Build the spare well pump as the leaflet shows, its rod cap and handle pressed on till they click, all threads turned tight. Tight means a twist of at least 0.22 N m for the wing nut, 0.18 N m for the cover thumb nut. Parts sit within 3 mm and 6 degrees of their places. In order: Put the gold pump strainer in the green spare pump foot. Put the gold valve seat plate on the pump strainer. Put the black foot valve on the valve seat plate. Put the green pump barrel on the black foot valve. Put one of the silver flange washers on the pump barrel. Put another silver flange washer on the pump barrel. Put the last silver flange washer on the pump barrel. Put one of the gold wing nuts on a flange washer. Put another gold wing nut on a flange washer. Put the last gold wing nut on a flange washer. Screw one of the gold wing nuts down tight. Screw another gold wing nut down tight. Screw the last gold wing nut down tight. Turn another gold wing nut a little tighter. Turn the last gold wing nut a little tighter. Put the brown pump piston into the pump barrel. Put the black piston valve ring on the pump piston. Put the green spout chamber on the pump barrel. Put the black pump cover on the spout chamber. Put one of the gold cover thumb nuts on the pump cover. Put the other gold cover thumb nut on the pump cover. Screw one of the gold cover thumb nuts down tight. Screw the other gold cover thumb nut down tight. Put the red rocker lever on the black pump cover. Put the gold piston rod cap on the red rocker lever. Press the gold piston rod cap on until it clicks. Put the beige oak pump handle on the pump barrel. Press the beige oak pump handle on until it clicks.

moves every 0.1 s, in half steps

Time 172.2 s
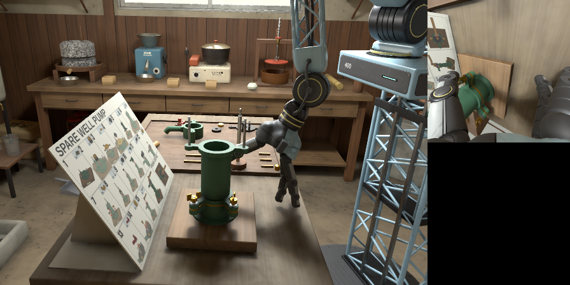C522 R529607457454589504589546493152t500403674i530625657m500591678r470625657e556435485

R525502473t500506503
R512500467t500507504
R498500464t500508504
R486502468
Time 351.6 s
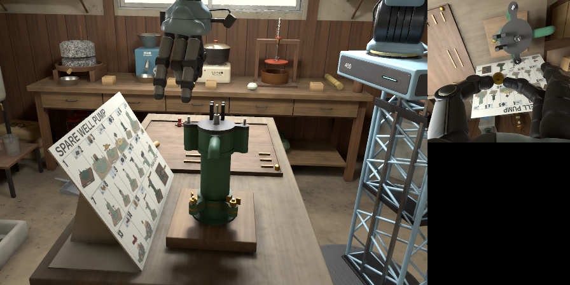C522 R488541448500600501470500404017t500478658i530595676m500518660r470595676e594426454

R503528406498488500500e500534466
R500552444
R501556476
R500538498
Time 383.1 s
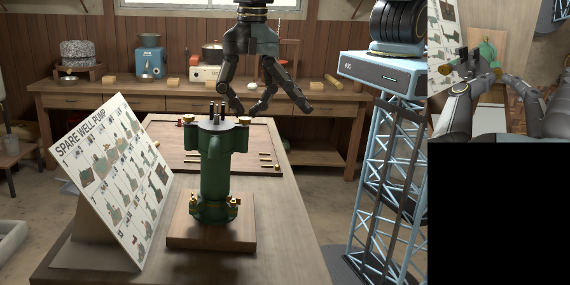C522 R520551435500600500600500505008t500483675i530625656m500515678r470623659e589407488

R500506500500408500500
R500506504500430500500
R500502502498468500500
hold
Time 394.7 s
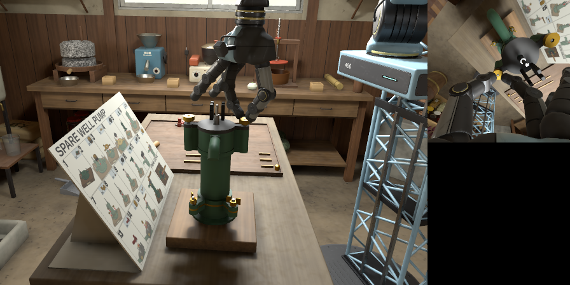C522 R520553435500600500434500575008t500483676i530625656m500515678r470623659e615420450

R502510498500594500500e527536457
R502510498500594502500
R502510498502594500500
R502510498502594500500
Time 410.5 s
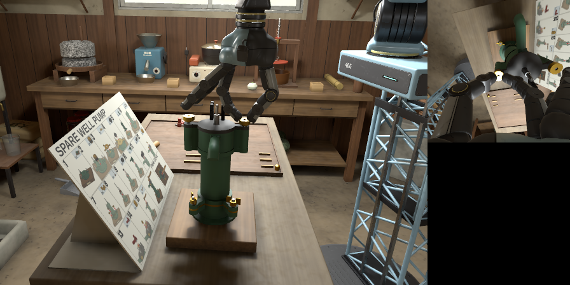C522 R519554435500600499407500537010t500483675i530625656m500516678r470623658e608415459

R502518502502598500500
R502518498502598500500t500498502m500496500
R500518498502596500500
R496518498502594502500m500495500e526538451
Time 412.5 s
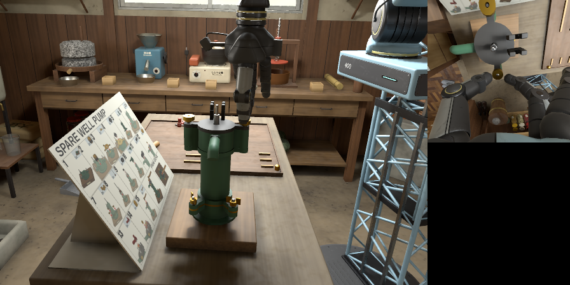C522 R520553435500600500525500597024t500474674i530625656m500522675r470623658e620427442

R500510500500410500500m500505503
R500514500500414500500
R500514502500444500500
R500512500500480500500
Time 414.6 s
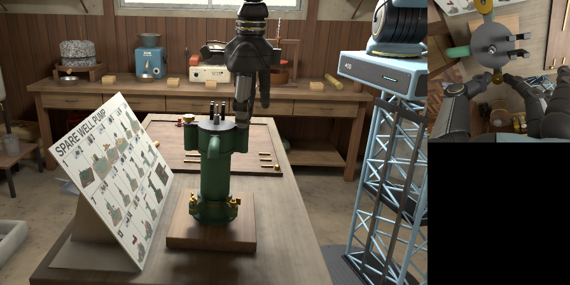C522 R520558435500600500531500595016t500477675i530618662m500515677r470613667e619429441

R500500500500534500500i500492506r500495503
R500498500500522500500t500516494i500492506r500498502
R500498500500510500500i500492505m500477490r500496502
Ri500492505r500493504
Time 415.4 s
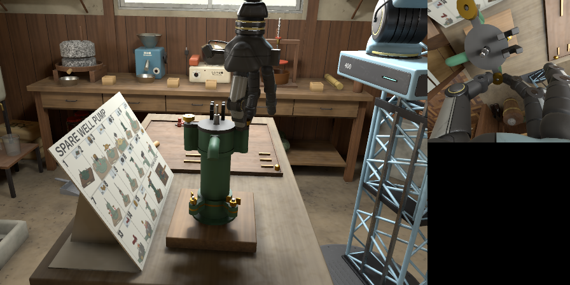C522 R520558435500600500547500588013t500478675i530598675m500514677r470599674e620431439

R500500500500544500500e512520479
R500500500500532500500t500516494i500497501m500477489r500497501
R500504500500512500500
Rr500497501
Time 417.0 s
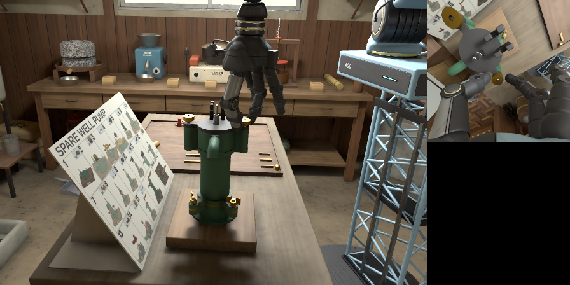C522 R520558435500600500563500578031t500470675i530611667m500525677r470611667e622434436

R500500500500472500500t500501501i500512491r500511492
R500498502500444500500i500508494r500507494
R500498502500424500500t500502500r500504496e482470530
R500500502500414500500i500502498r500503498
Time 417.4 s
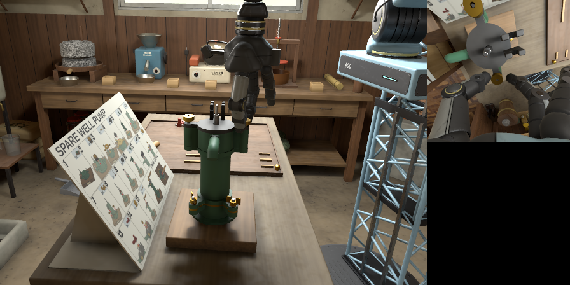C522 R520557436500600500538500593032t500471676i530623658m500526678r470622659e619429440

R500500500500422498500t500501500
R498498500500436498500e481480524
R498498500500458500500
R500500500
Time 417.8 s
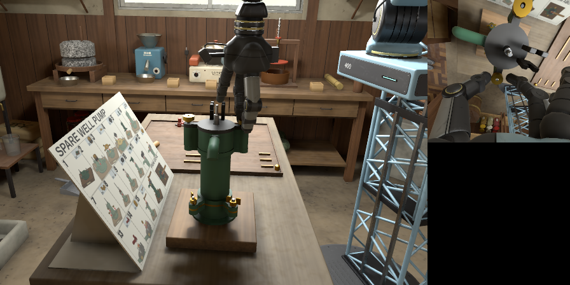C522 R519557435500600500482500598031t500472676i530624657m500526678r470625657e615425446

hold
hold
Rt500501500m500499500
Rt500505500m500496500
Rm500495500
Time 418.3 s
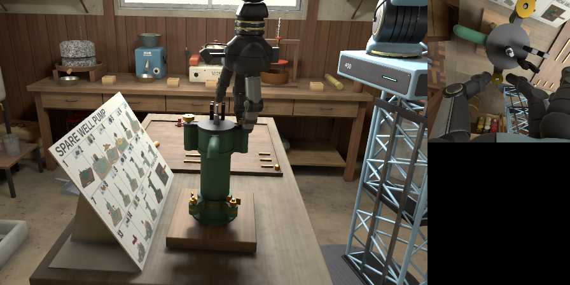C522 R519558435500600500481500598028t500473676i530624657m500525678r470624657e615425446

Rt500501500m500495500
Rm500495500
Rm500495500
Rm500495500
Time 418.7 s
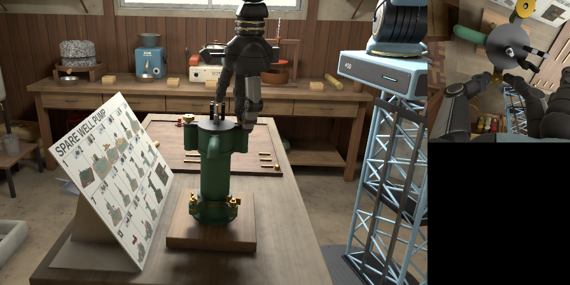C522 R519558435500600500481500598022t500473676i530624657m500518679r470624657e615425446

Rt500503499m500498499
Rt500512496i500496503m500486494r500498502
Rt500520492i500493506m500474487r500494505
Rt500524490i500492506m500467483r500492507
R500498502500526500500i500492506r500492506
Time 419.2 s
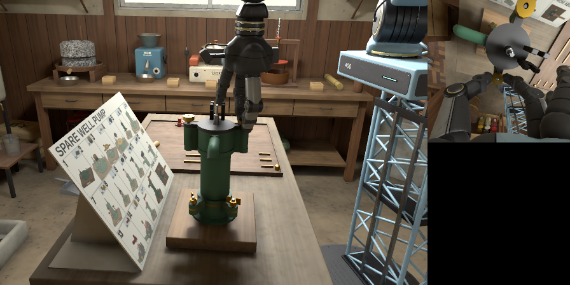C522 R519558435500600500484500599018t500475675i530617663m500516677r470618663e615425446

R500498502500566500500i500492506r500492506
R502500500500588500500i500492505m500472486r500492506e524532463
R502502500500592500500i500492505r500492505
R502502500500592500500i500492505r500493505
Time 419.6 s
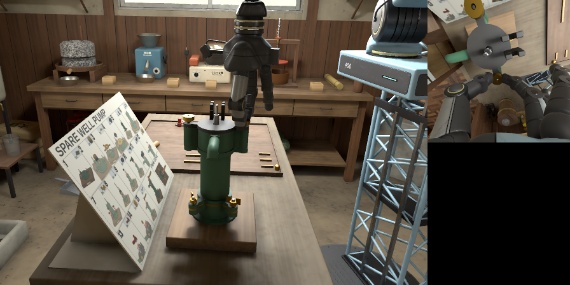C522 R519557436500600500545500589011t500478674i530607669m500512676r470608670e619430439

R504502498500566500500t500520492i500492505e519530472
R506502497500528500500i500492504r500496502
Rt500519492i500491504m500474486r500501499
Rt500519493r500502499
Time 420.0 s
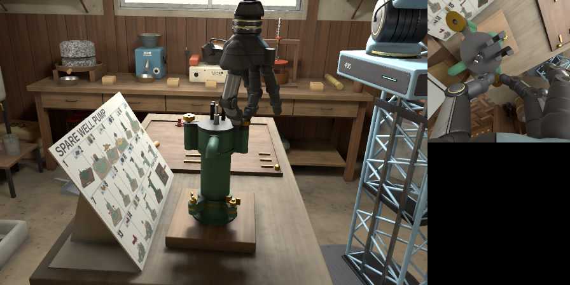C522 R518557436501600500562499579007t500480674i530597675m500510674r470605672e621434436

Rt500496502i500512494m500506503r500510493
R511504493t500499502i500529482m500503504r500518486
R509504495t500501502
Rt500499501m500497501
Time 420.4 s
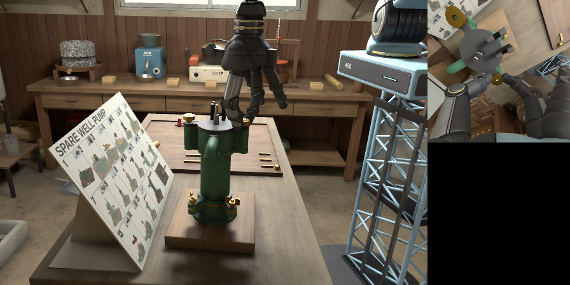C522 R519557435500600500563500578016t500476676i530622659m500515679r470623659e621434436

Rt500499500m500509500
Rt500496499m500514499
Rt500496499m500514499
Rm500506500
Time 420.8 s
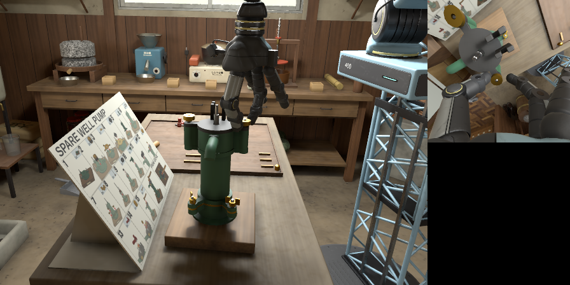C522 R520558435500600500563500578033t500472676i530624657m500528678r470624657e622434436

Rm500499500
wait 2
Rt500501500
R500494502
R500486502
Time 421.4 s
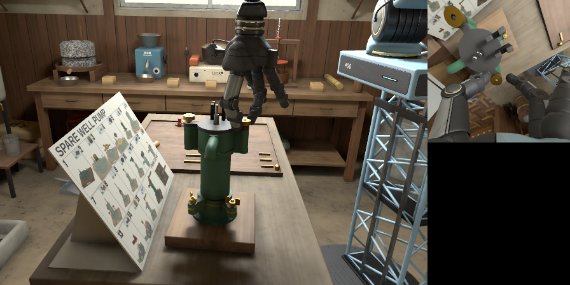C522 R520557435500600500563500578032t500471676i530624657m500526678r470624657e622434436

R500478500t500502500
R500474500
R502478500
hold
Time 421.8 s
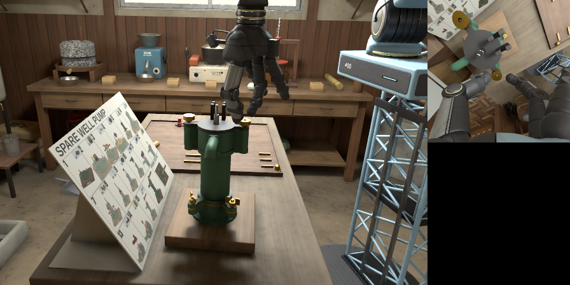C522 R520552435500600500563500578030t500472676i530624657m500526678r470624657e623431438

hold
hold
hold
R501478506500484500500t500503500m500497500
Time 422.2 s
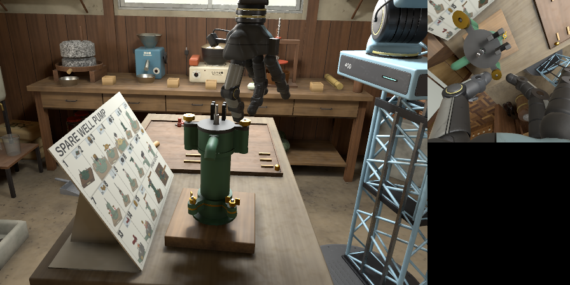C522 R520552435500600500562499579030t500473676i530624657m500526678r470624657e623431438

R500456514500464500500t500507500m500494500
R497450524500444500500t500505500m500491500
R493458529500430500500t500505500m500496500e489452547
R487472529500424500500t500505500m500495500e481458546
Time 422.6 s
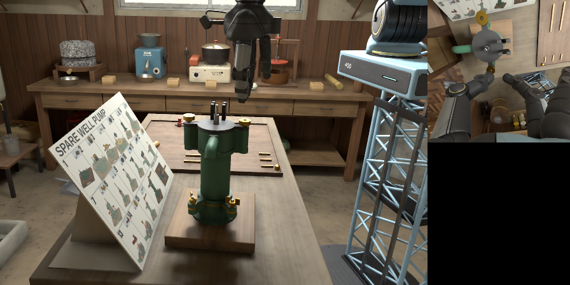C522 R519542441500600500521500598016t500479676i530624657m500518678r470624657e622422446

R483480528500424498500t500502500m500499500e471466545
R477486526500424498500t500506498i500499501m500489496r500498502e465472544
R473488521500424500500t500501500i500500499m500499500r500500499e465476542
R474492515500424500500t500504498i500499500m500495498r500499500e466480536
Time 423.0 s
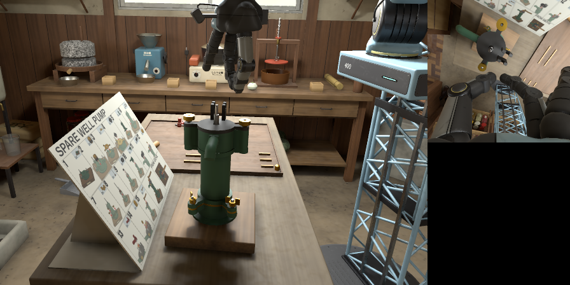C522 R514539446500600500463500593007t500483675i530623658m500513677r470623659e616415456

R473494509500424500500t500511496i500496504m500485494r500497503e464484532
R471496505500424500500t500499501i500501499m500501501r500503497e462488530
R473498503500424498500t500504499i500498502m500495499r500503498e465492528
R476498499500424498500t500496502i500503498m500508503r500504496e467494526
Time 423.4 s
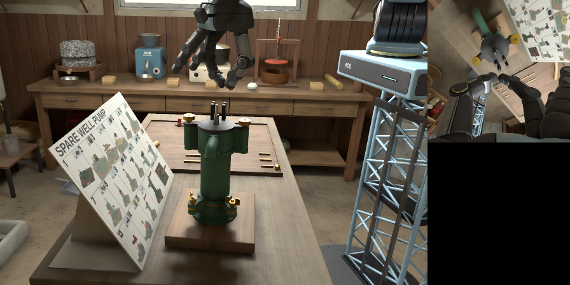C522 R509539447500600501422500563000t500486674i530622659m500509676r470622659e608412463

R476496495498424500500e471494527
R481498494498424500500
R483498492500424500500
R487498490500424500500
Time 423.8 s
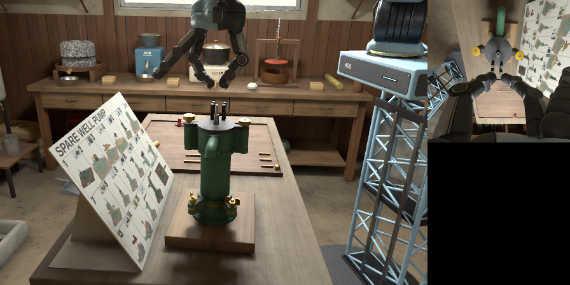C522 R504538445500600500400500502008t500483676i530625657m500515678r470624657e601411468

R489498489498424500500
R491498491498424500500
R493498491500424500500e484496516
R495498491500424500500e486496515
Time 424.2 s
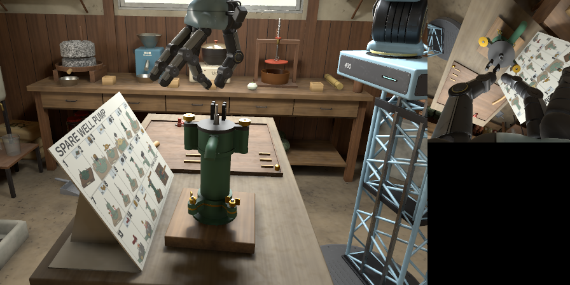C522 R502538443500600500416500446009t500483676i530625657m500515678r470625657e597410473

R499498492500424500500e486496520
R498498496500426500500e485494524
R498496500500426500500
R498496498500424498500
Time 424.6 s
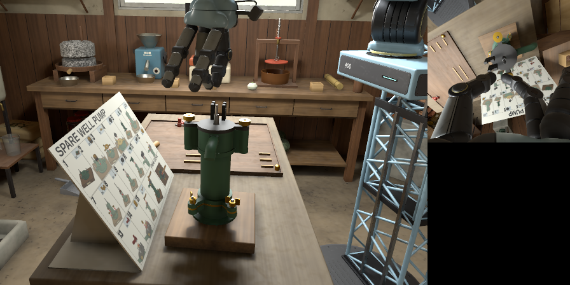C522 R501537442500600500459500409009t500483676i530625657m500515678r470625657e593409479

R498498500500424498500
R496500502498424500500e486496520
R496498504498424500500
R496498504500424500500
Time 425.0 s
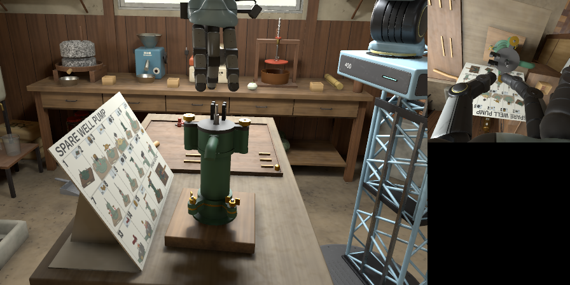C522 R501537442500600500516500401009t500483676i530625657m500515678r470625657e590408484

R492498501500424500500
R488498501500424500500
R486498500500424500500
R486500500500424498500e478506516
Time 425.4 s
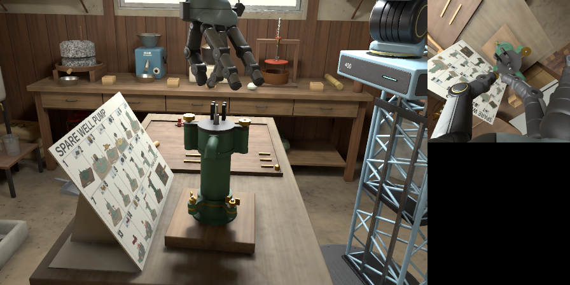C522 R498536442500600500568500427009t500483676i530625657m500515678r470625657e585408489

R484502498500424498500e478508514
R484506496498424500500e474510515
R483508494498424500500
R481510492500424500500
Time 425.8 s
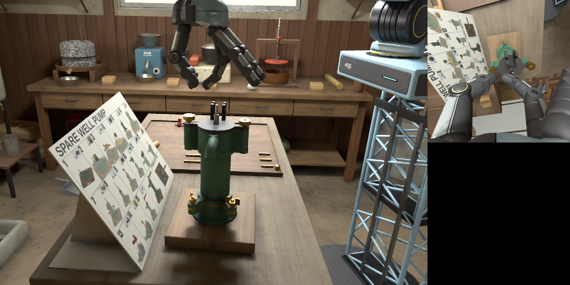C522 R494538441500600500597500476009t500483676i530625657m500515678r470625657e580410492

R479514488500424500500
R480526486500424500500
R481540488498428500500
R485548492498446500500
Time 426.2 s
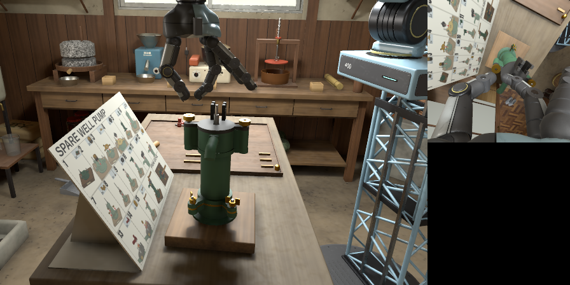C522 R490544438500600500595499531009t500483676i530625657m500515678r470625657e571415495

R490548497500468500500e462524514
R496532498500484502500e472518517
R496514500498494502500e484508516
R500504502e490504513
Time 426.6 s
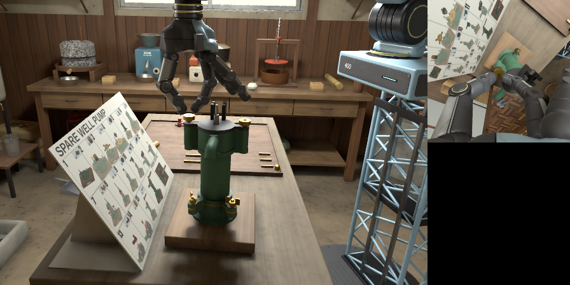C522 R489550438500600500591500542009t500483676i530625657m500515678r470625657e565419498

Re491502511
hold
R500500500500500500500
hold
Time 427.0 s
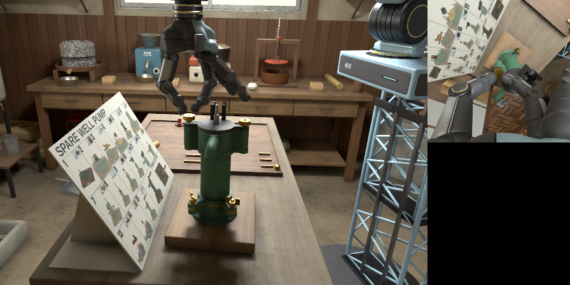C522 R489551438500600500591500542009t500483676i530625657m500515678r470625657e564419499

hold
R502512502
R504522502500506500500
R502518500500540500500
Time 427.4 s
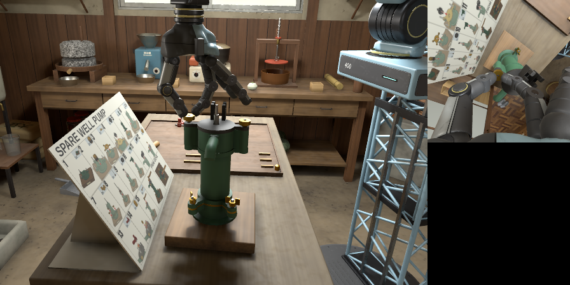C522 R489552438500600500593500537009t500483675i530625657m500515677r470625657e563420499

R502510498500574500500
R500510498500590500500t500504499i500497503m500495499r500497502
R500510498500594500500t500508497i500493506m500489496r500494505
R500510498500594498500t500511495i500493506m500483493r500492506
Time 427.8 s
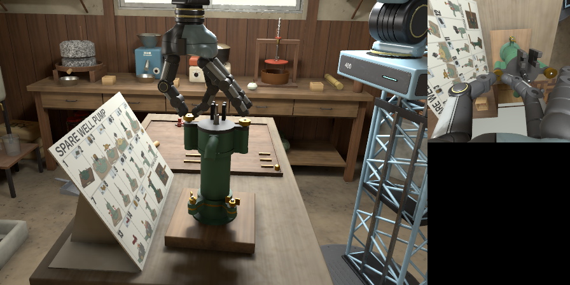C522 R489552438500600500596500471006t500484675i530621661m500513677r470620660e567419493

R500510498502594498500t500511496i500492506m500484494r500492506e519504460
R498510500502594500500t500508497i500492506r500492506e521504458
R498510500500594500500i500492506m500487495r500492505e518504462
R498510502500594500500t500507498i500492505r500492505e516506464
